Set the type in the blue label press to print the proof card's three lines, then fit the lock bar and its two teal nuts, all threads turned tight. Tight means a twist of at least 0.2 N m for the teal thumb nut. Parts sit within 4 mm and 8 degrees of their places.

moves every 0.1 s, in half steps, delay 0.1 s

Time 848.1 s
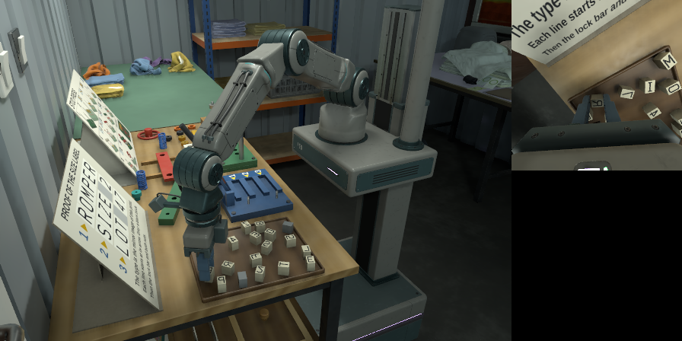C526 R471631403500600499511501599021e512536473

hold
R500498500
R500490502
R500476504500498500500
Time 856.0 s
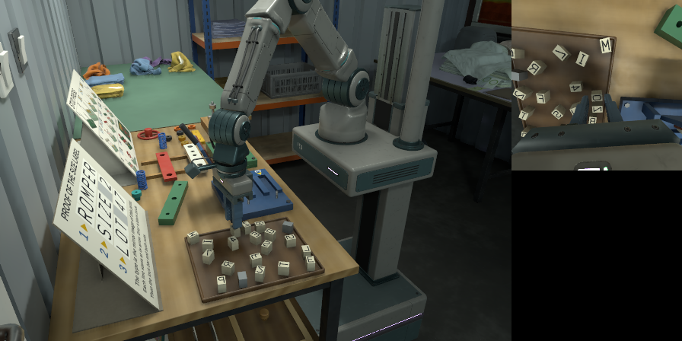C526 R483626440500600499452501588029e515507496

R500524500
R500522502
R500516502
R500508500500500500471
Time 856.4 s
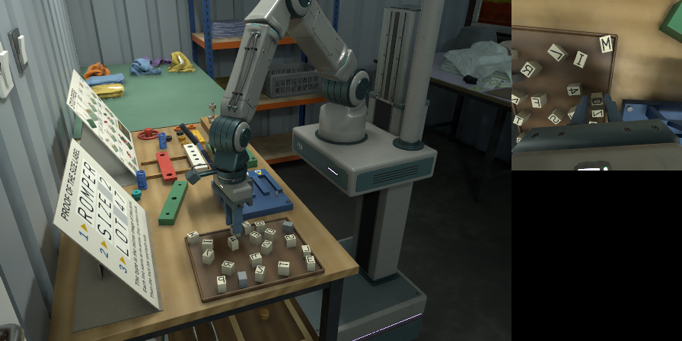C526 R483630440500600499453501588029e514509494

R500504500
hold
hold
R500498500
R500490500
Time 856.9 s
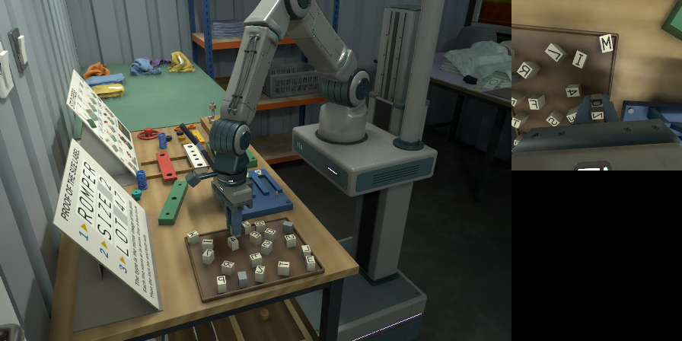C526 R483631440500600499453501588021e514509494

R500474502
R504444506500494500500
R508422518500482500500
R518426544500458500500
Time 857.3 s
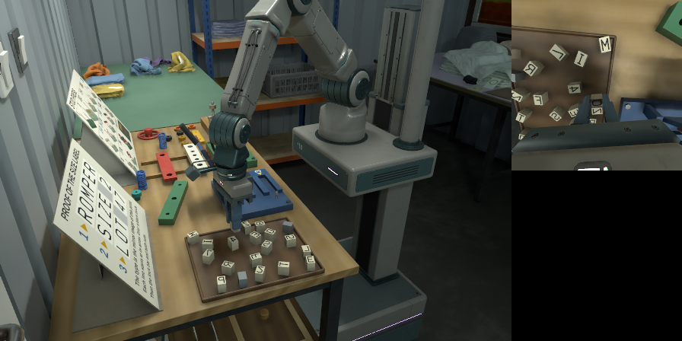C526 R483625441500600499451501587021e516506496

R526450572500436500500
R526474596500422500500
R520490610502414500500
R506498618502410500500
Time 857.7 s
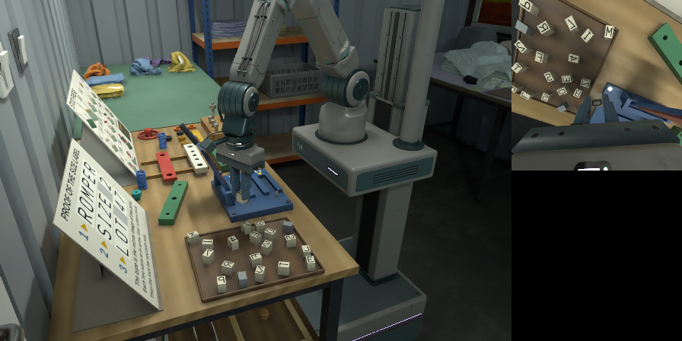C526 R488614457500600499416501554021e521494515

R494502618502410500500
R480502612500412500500
R472506602500416500500
R474524576502434500500
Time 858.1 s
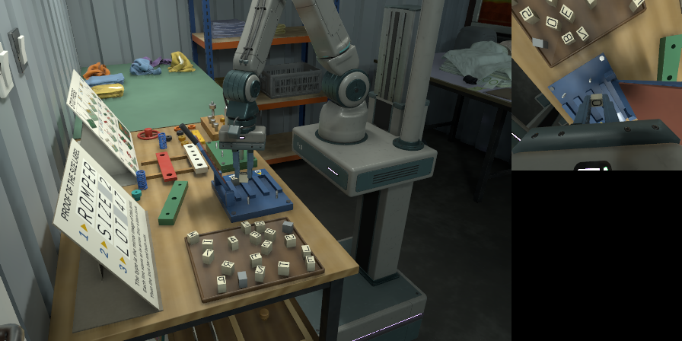C526 R486614481500600499400500493021e520490530

R480544548502454500500
R490546522502474500500
R496534508
R500518502
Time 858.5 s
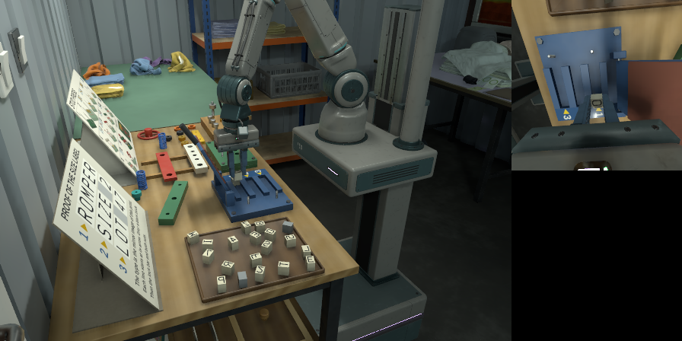C526 R483621490500600499406500465021e515492532

hold
hold
hold
R500504502500502500500
R500510504
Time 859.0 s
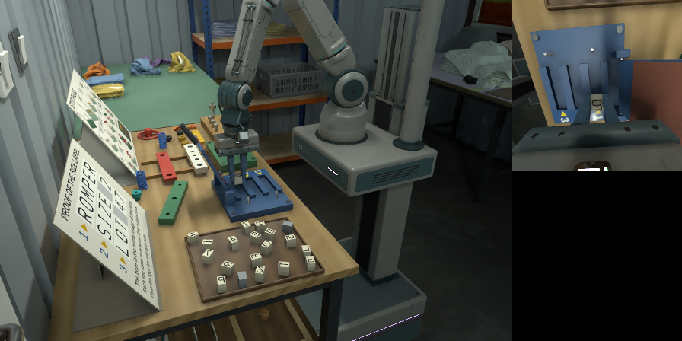C526 R483623490500600500406500465021e513493531

R500514504500502500500
R498516504
R498514502
R498510502
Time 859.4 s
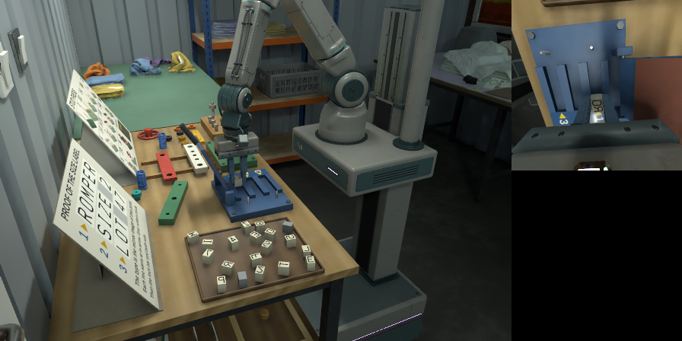C526 R483626491500600500406500466021e511495530

hold
hold
R500502500
R500502500500500500510
R500502500500500500508
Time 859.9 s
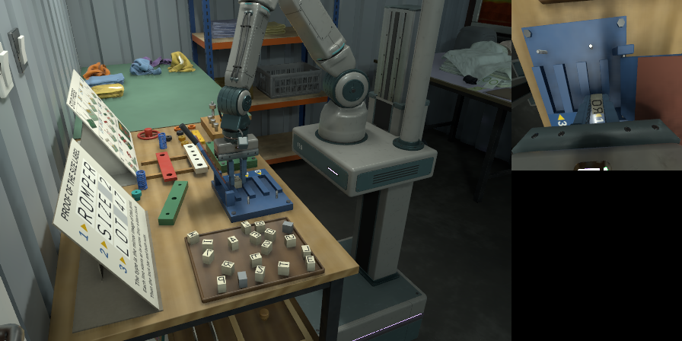C526 R483627491500600500406500466021e511495530

hold
hold
R500498500
R502490500
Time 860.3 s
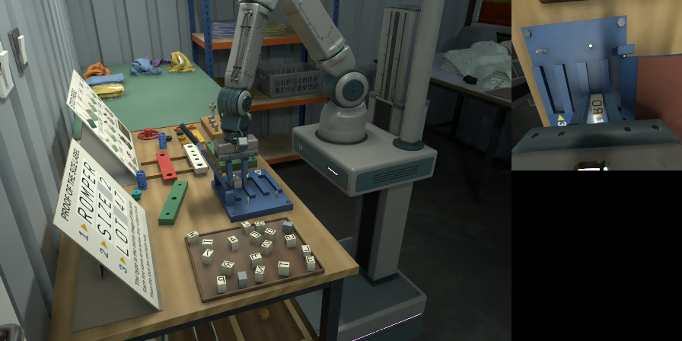C526 R483627491500600500406500466029e511495530

R502474494e512490516
R508442472500496500500
R514416446500494500500
R520412414500490500500
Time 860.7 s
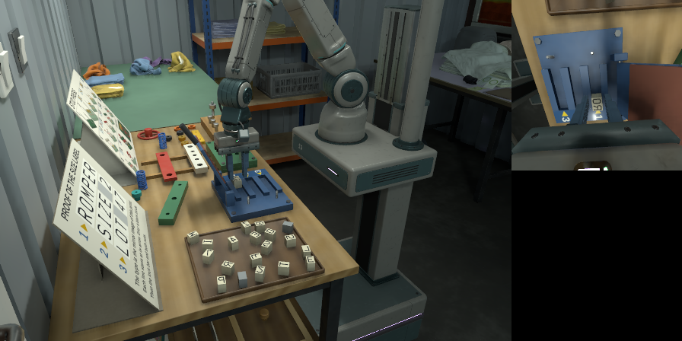C526 R484619487500600500407500464029e514493532

R518426390500488500500
R504456376500486500500
R488484376500486500500
R464500382500486500500
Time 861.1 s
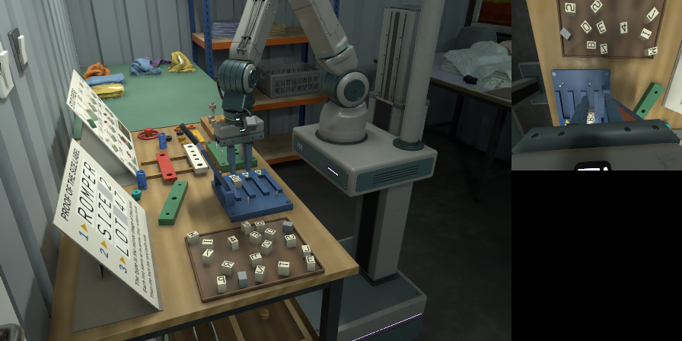C526 R486606464500600500410500456029e518491527

R446506390498488500500
R426526400498488500500
R414550414498488500500
R416576434500488500500
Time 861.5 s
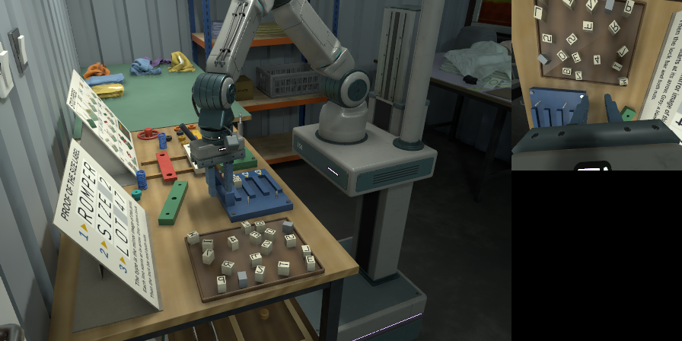C526 R474609442500600499415500448029e506504513

R428588454500490502500
R454572474498494502500
R478544488498496502500
R492516498
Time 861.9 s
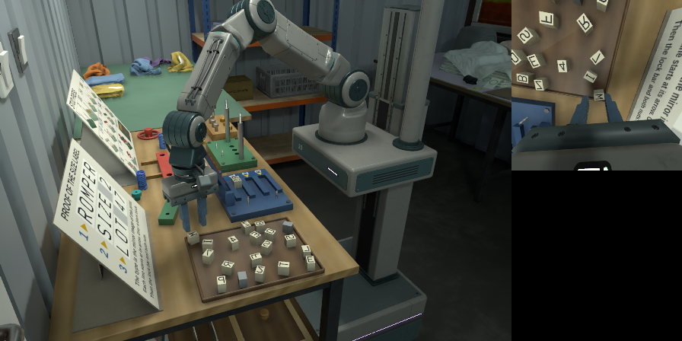C526 R461625433501600499418500443029e495522503

hold
hold
R500500502
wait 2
R500508502
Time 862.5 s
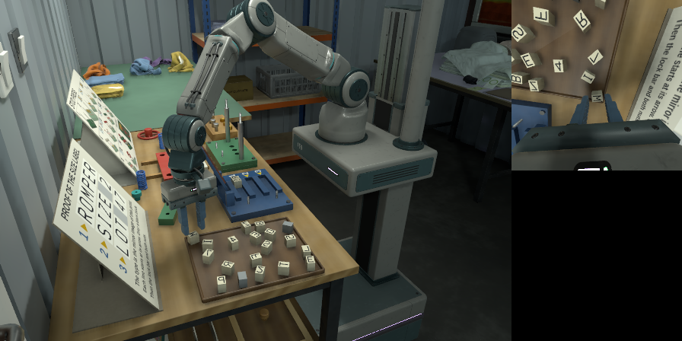C526 R461626433500600499418500443029e494523502

R498516502
R498522500
R500522500
R502516500
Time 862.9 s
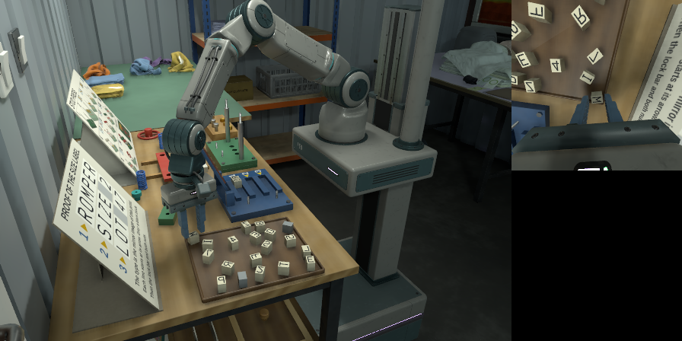C526 R460629434500600499418500443029e493525501

R502508500500500498471
hold
R500502500500500500500
hold
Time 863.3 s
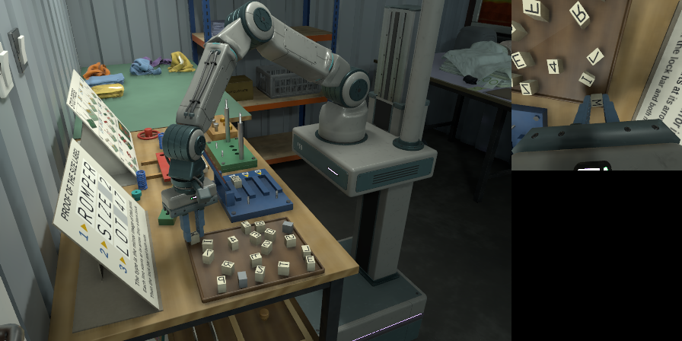C526 R460631434501600499418500443021e493526501

R500500500
R500490500
R502472502
R514442506500502500500
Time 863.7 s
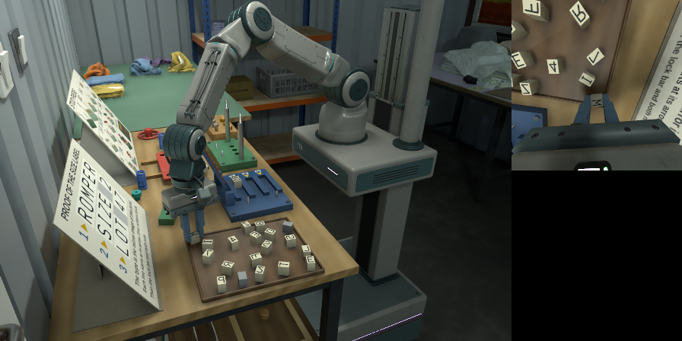C526 R460630434501600499418500443021e493526501

R532420516500506500500
R562428534500508500500
R586450554500510500500
R592476574500512500500
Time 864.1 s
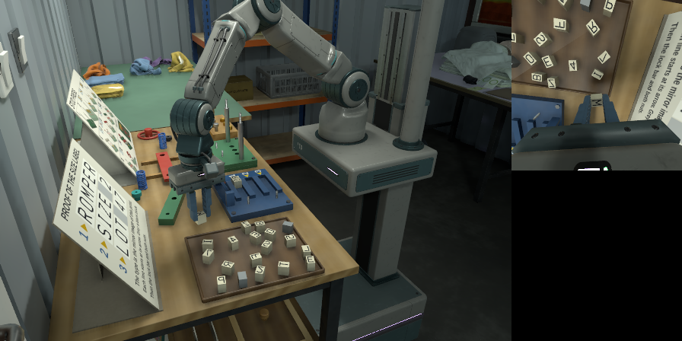C526 R467617437500600499416499445021e499514506

R586490590500514498500
R566500606500514498500
R546500618502514498500
R520502626502514498500
